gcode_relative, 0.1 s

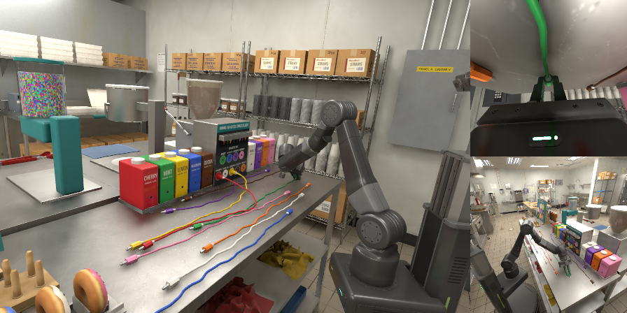R 271 -562 16, -39 -59 -71, 83 -55 0, 16. Base. Camera 508 891 471, 7 -97 -25, -99 -9 7

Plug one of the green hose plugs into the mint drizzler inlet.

G91 G1 X1.1 Y0.7 Z13.7 A0.0 B0.1 C0.5 S0.3
